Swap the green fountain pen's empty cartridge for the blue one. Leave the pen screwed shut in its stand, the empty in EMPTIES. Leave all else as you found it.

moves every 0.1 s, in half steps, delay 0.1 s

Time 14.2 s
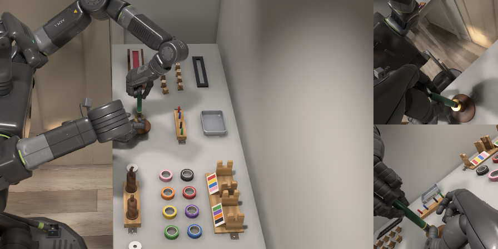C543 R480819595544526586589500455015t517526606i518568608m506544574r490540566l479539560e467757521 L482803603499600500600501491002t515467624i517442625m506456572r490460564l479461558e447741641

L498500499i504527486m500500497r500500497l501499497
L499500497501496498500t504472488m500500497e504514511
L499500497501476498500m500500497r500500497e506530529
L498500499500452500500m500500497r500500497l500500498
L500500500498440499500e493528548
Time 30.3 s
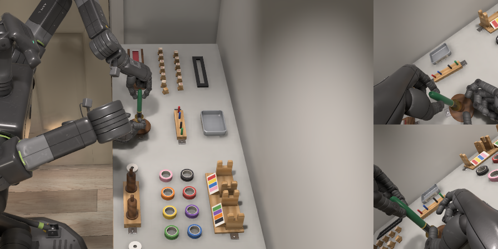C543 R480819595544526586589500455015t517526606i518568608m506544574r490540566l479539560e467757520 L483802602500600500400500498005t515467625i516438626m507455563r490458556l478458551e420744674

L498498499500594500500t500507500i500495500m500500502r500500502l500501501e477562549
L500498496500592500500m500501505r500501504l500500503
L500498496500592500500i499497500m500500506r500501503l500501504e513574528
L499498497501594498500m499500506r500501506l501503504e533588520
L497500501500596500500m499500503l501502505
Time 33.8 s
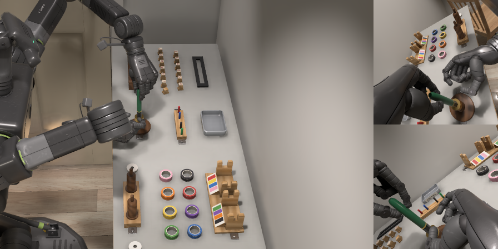C543 R480819595544526586589500455015t517526606i518568608m506544574r490540566l479539560e467757520 L483803603499600500435500576002t513466624i516441625m507456564r490459557l479460552e414742676

L497500496501424498500e480440462
L496500498503424499500r499499499l500499499e501466470
L496500498502418501500e520482472
L499500497503414499500e540492470
L499500497503406499500e560498462
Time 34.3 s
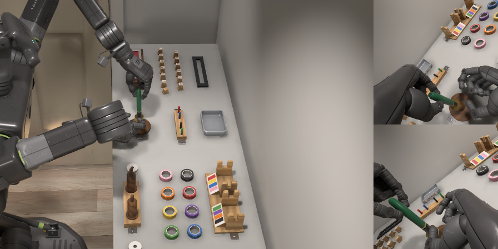C543 R480819595544526586589500455015t517526606i518568608m506544574r490540566l479539560e467757520 L482803603499600499401499514003t514466624i516442625m507455563r490458556l478458551e415733668

L499498497501402498500e576506456
L497498496501432498500t506482494r500499500e557510467
L497498496502470501500
hold
hold
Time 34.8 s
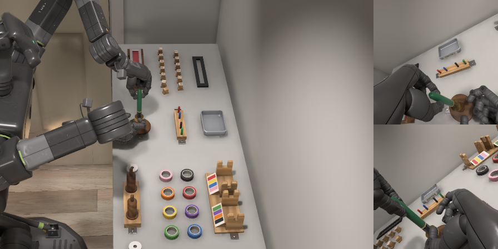C543 R480819595544526586589500454015t517526606i518568608m506544574r490540566l479539560e467757520 L483803603500600500409500459003t515466624i516442625m507455563r490457556l478458551e425734661

L497498496500502500500t503488496i502512496
L499496497500510500500t501495499i501504499e507522519
L499496497500544500500t499500500i500499500e495550553
L499496497500582500500t499501500
L497498501500600500500t499502500i499499500
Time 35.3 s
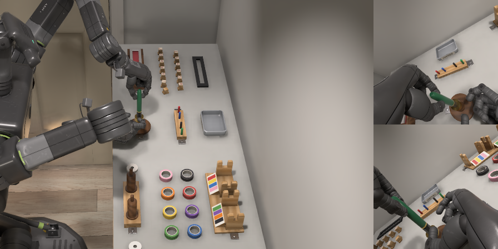C543 R480819595544526586589500455015t517526606i518568608m506544574r490540566l479539560e467757520 L483802602500600500402500480005t516467624i516440626m507455563r490457556l478458551e424742671

L496498500500602500500i500498500e465568565
L499496497500598500500t500505500i500494500m500500501r500501501l500500501
L500496496499596497500m500502504r500502503l500501504
L499498497499596497500t500504500m500503506r500502506l500501503e514582527
L498498499500596500500m500500505r500500505l501502505e535590514
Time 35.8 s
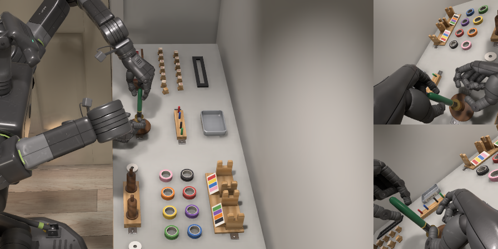C543 R480819595544526586589500455015t517526606i518568608m506544574r490540566l479539560e467757520 L482802602500600500422500563012t515472624i516434626m507456565r490459558l478459553e420760682

L499500502500598500500m500500503r500501503l501500503
L498498499500602500500m500500502r500500502l500500503
L497496496501606498500m500500502r500500502l500500502
L498498495500608500500m500500502r500500502e568514455
L499500497500608500500m500500502r500500502
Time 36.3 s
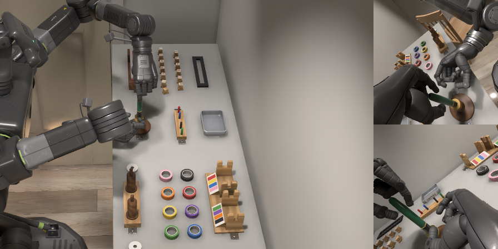C543 R480819595544526586589500454015t517526606i518568608m506544574r490540566l479539560e467757520 L482802603500600500502500600013t515473624i516433626m507457570r490459563l478460558e434771677

L499498497500608500500m499500502r500500502l501500501e573506435
L499498497500608500500m499500502r500500502e566494430
L497498496501606498500m500500502
L496498498501602498500m500500502l500501501e554492428
L498498499503592499500i499500500e534464437
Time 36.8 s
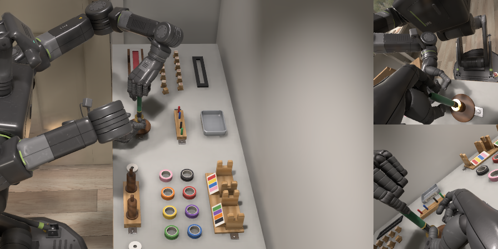C543 R480819595544526586589500454015t517526606i518568608m506544574r490540566l479539560e467757520 L482802602500600499583501555013t515473624i516433626m506457573r490459566l479460559e450771659

L499498497503582499500t500498500i500502500e515418441
L498498499503556499500t500495500i500506500e501426456
L498496499501526498500
Lt500495500i500506500
L498500499500502500500t500496500i501506500
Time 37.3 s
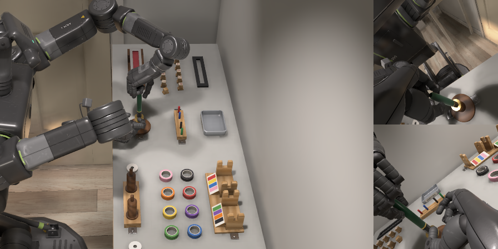C543 R480819595544526586589500455015t517526606i518568608m506544574r490540566l479539560e467757520 L482802602500600500600500508007t515469624i516438626m506457574r490459566l478461560e452759651

L498500499t500496500i501506500
Lt500496499i501506498e499494497
L499500497500468500500t501489496i502512495m500500497r500500497l501499498
L499500497501424498500t502482493i503517492e474496541
L497500501500398500500t502481493m500500497r500500497l501499497
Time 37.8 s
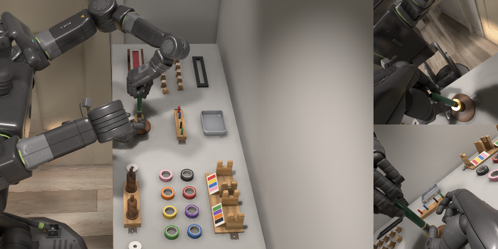C543 R480819594544526586589500455015t517526606i518568608m506544574r490540566l479539560e467757520 L483803602500600500598500522003t515468624i516442625m506457573r490459565l479461559e449758655

L497498501500392500500i502517493m500500497r500500497l501500497e447498570
L498498499500392500500m500500497r500500497e439492569
L499498497500390500500i502518493m500500497r500500497l500500498
L496498498498392499500m500500497r500500497l500500498e424486564
L496498498498392499500
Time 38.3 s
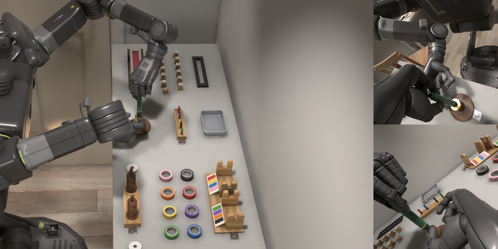C543 R480819595544526586589500455015t517526606i518568608m506544574r490540566l479539560e467757520 L483803603499600501538500593002t515466624i516442625m506456568r490460561l479460555e433756672

L498498499501390498500m500500497r500499497l500499498
L499498497501394498500e427466528
L497498496499398497500m500500497r500499498l500499498
L497498496498406499500e442436492
L496498498500412500500
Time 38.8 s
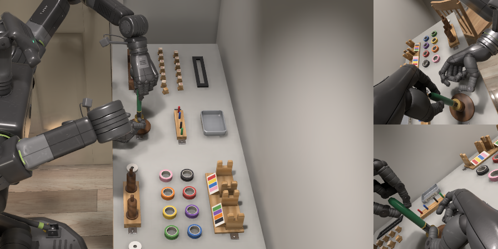C543 R480819595544526586589500455015t517526606i518568608m506544574r490540566l479539560e467757520 L483803603500600500447500585002t515466624i516442625m506456565r490459557l478459552e415745677

L496498498500420500500t503482494m500499498r500499499l500499499
L496500498501424498500e476430451
L496500498501422498500e495452458
L497500496502420501500e517474464
L499500497502416501500e538488467
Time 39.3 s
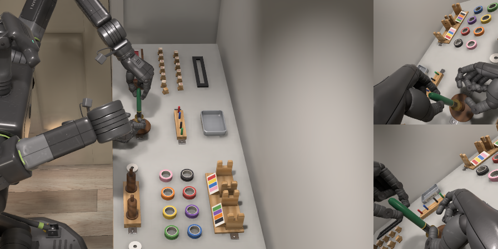C543 R480819595544526586589500455015t517526606i518568608m506544574r490540566l479539560e467757520 L482803603500600500404500528003t515466624i516442625m506455562r490458556l478458551e411730667

L499500497502408501500e557498463
L499500497500404500500e572506459
L499498497500432500500e555508468
L497498496502470501500
hold
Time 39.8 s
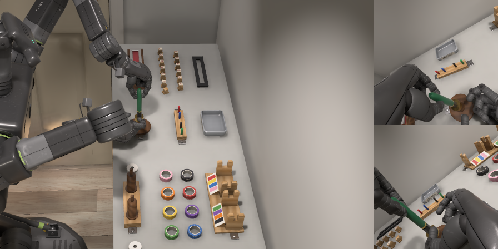C543 R480819595544526586589500454015t517526606i518568608m506544574r490540566l479539560e467757520 L483802603500600499408500461003t515466624i516442625m506455562r490458556l478458551e423731660

hold
Lt503486496i503514495r499499500e506510507
L499496497500508500500t501495499i501506499r500499500e508524521
L499496497500544500500t500501500i500499500r500501500e505566564
L498496499500582500500r500501500
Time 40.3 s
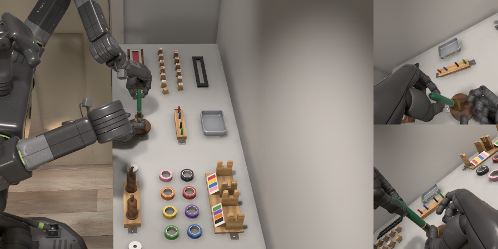C543 R480819595544526586589500455015t517526606i518568608m506544574r490540566l479539560e467757520 L483802602500600500406500465004t516467624i516441626m506455562r490457556l478458551e424737665

L496498503500600500500t499502499i499498499
L497498501500604500500t500502500i500498500
L499498497498598499500t500505500i500494500m500500501r500500501l500500501
L500496496499594497500m500501505r500500503l500502504
L500496496501594498500m500503506r500501504l500501503e512574526
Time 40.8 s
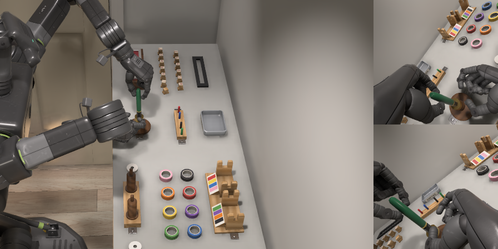C543 R480819595544526586589500455015t517526606i518568608m506544574r490540566l479539560e467757520 L482802603499600500413499549010t515471624i516436625m506455563r490458557l478458551e419756681

L499498497500596500500m500501507r500501507l501502505e533584514
L499500502500598500500m500500504l500500503
L498498499500602500500m500500503r500501504l500500503
L497498496500606500500m500500502r500500502l500500502
L497498496500606500500m500500502r500500502
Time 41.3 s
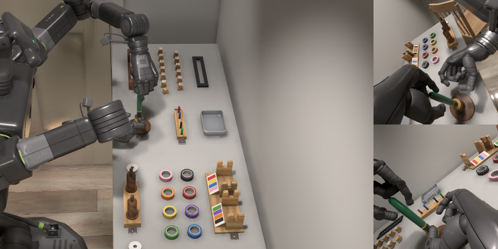C543 R480819595544526586589500454015t517526606i518568608m506544574r490540566l479539560e467757520 L482802603499600500483499599013t515473624i516433626m506457571r490460564l478460557e431770679

L499498497498606499500m500500502e569512446
L499498497498608499500m500500502l501500501
L497498496501608498500e566492430
L497500496503606499500m500499502e558488428
L499496497503602499500l500501501
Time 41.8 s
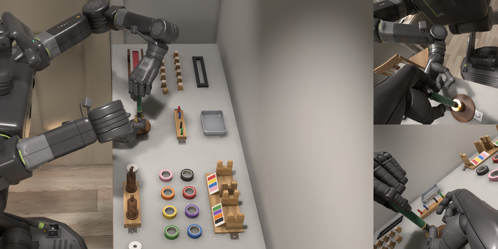C543 R480819595544526586589500454015t517526606i518568608m506544574r490540566l479539560e467757520 L482802603500600499571501570013t515473624i516433626m507457573r490460566l479460559e448771663

L499498497503594499500e534468437
L499498497501584498500i500502500
L496496498501556498500t500496500i500505500
L496498498502524501500e493452477
L497500501502506501500i500505500
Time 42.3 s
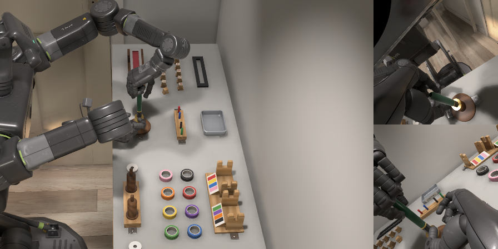C543 R480819595544526586589500455015t517526606i518568608m506544574r490540566l479539560e467757520 L482802602500600499600500509011t515472624i516436626m507457574r490460566l479461560e452759651

L500500500501502498500t500497500i500506500
L499500497501502498500t499497500i500506500
L499498497500500500500i501506500
L499498497500466500500t500498500i501504499e491498515
L498500499500424500500t501491497i502510496m500500498r500500498l500500498
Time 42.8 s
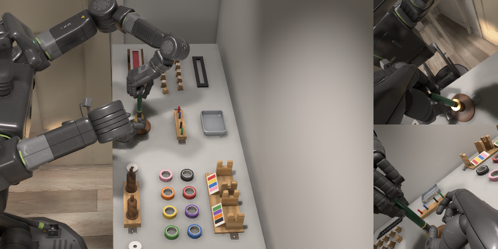C543 R480819595544526586589500455015t517526606i518568608m506544574r490540566l479539560e467757520 L483802602500600500600500509005t515469624i516442626m507457574r490460566l478461560e451758652

L497500501501400498500t503484494i503516493m500500497r500500497l501500497e457498564
L497500501500394500500t503481494i503517493e445494569
L498498499500392500500t503481494m500500497r500500497l501499497
L499498497500392500500i502517493m500500497r500500497e430492569
L497498496498390499500t504482494m500500497l501499498
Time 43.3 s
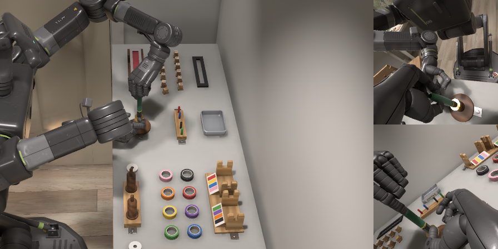C543 R480819595544526586589500455015t517526606i518568608m506544574r490540566l479539560e467757520 L483803603500600501555500584003t514467624i518443625m507456571r490460562l479461556e437756669

L496498498499392497500m500500497r500500497l500500498e421482556
L498498499501392498500
L498498499500394500500t505482494m500500497r500499497l500500498e425462527
L497498496498396499500
L497498496501404498500t506482494m500500497r500499498l500499498
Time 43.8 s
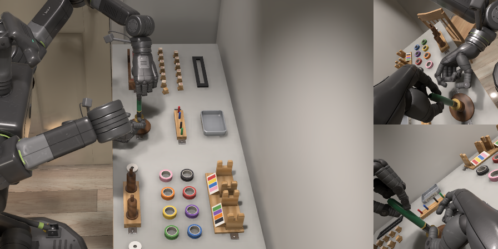C543 R480819595544526586589500455015t517526606i518568608m506544574r490540566l479539560e467757520 L483803603499600500462500592003t514467624i518443625m507456566r490459559l479460553e418748678

L497498496501412498500e452422471
L497498496501420498500m500499498r499499498
L496498498500424500500e475428451
L498498499500422500500e495454460
L499498497500420500500e515476467
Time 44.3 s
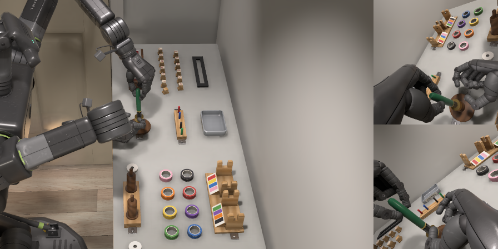C543 R480819595544526586589500455015t517526606i518568608m506544574r490540566l479539560e467757520 L482802603500600500409500542003t516468624i518443625m507455564r490458556l478459551e410731668

L499498497500416500500e535488468
L499498497500408500500e555498464
L499498497500404500500e571506458
L500498496500432500500e555508468
L497498496500472500500
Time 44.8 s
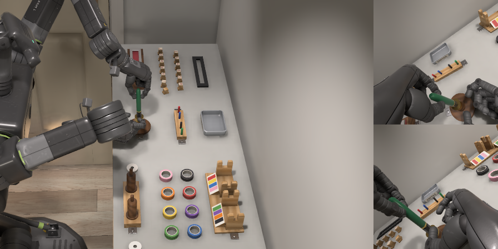C543 R480819595544526586589500454015t517526606i518568608m506544574r490540566l479539560e467757520 L482802603500600500406500465004t517468624i518443625m507455563r490458556l478459551e422730660

L496498498500494500500
hold
Lt503485495i501514494m500500499r500499500l500499500
Lt501494498i500505498e506506505
L499496497500506500500t500501500i500499500m500500501r500501500l500501500e508518517
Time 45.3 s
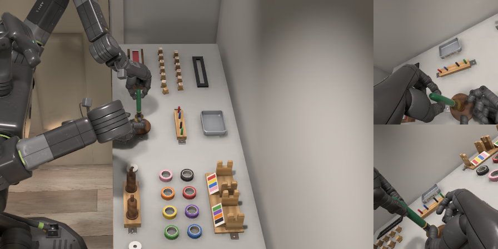C543 R480819595544526586589500455015t517526606i518568608m506544574r490540566l479539560e467757520 L482802603500600500408500460004t517468624i518443625m507455563r490458556l478459551e423731659

L499496497500542500500m500500501r500501500l500501500e505562560
L498496499500580500500t500502500i501499500
L499498502500598500500t500502500i500498500
L498496499500602500500t500505500i500494500m500500501r500500501l501500501
L497496496500600500500t499505500i498492500m500501505r500501504l501500503
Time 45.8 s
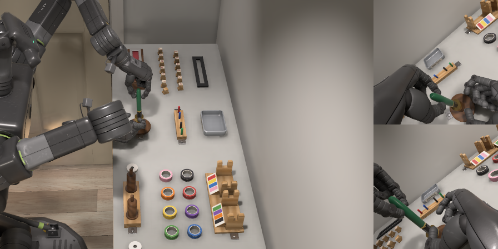C543 R480819595544526586589500455015t517526606i518568608m506544574r490540566l479539560e467757520 L482802603499600500401499515008t517471624i518440626m507455564r490459556l478459551e420748677

L497496496498594499500t499503500i498494500m500501507l501501503
L499498497498594499500t499500500i498497500m500501507r500501507l501501506e511578529
L501498498499596497500m500500505e533584514
L500500500500598500500i499500500
L498500499500602500500m500500502r500500502l500500502
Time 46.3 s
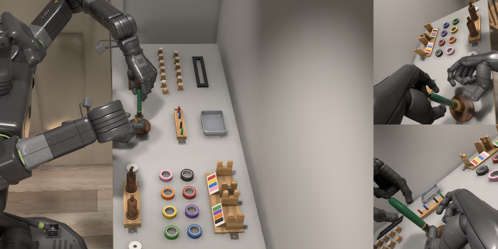C543 R480819595544526586589500454015t517526606i518568608m506544574r490540566l479539560e467757520 L483802603500600500447500585014t516474624i516433626m507457572r490460564l479461558e424766682

L497498496501606498500r500500502
L497498496501606498500
L497498496500608500500m500500501
L499498497500608500500e572506437
L499498497500606500500e566488430
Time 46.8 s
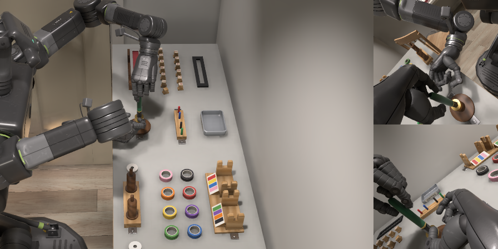C543 R480819595544526586589500454015t517526606i518568608m506544574r490540566l479539560e467757520 L482802603500600500538500592014t515474624i515433626m507457574r490460566l479461559e441771671

L498498499501606498500
L496498498501604498500e554490428
L497498496503594499500e537472436
L497498496503584499500i500502500e518424438
L498498499503558499500t499496500i500506500e502424453
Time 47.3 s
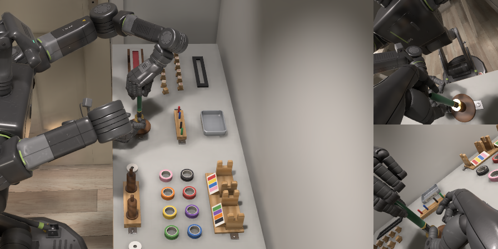C543 R480819595544526586589500454015t517526606i518568608m506544574r490540566l479539560e467757520 L482802602500600499596500527014t515474624i515433626m507457574r490460566l479461559e452764654

L498496499503528499500
L498500499500508500500t500496500i501506500
L500498500500504500500t500496500i501506500e501494494
L500496500i500506500e499488493
Lt500496500i500505500
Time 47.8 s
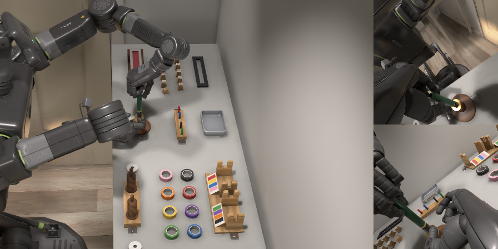C543 R480819595544526586589500455015t517526606i518568608m506544574r490540566l479539560e467757520 L483802603499600500600501507005t515469624i516441626m507457574r490460566l479461559e452757650

L497494496501470498500t501495499i501506498r500500499
L496496498501428498500t501488496i502512495m500500497r500500497l500500498e473498543
L497498501500400500500t502481493i503518491l501500497
L497498501498394499500i503517492m500500497r500500497e448494568
L498496499498394499500t505481494i503518493m500500497r500500497l501499498e442502572
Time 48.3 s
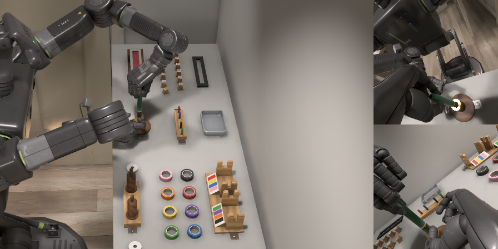C543 R480819595544526586589500455015t517526606i518568608m506544574r490540566l479539560e467757520 L482802603500600500583500555003t511468624i516444625m507457572r490460564l479461557e444756661

L499496497500390500500t509482495m500500497r500500497l501500498
L499496497500390500500m500500497r500500497l500500498
L501496498499390497500t514481494i503515494m500500497r500500497l500500498
L501496498499390497500e422484549
L500496500499390497500t520481494i502512495m500500497r500499497l500499498
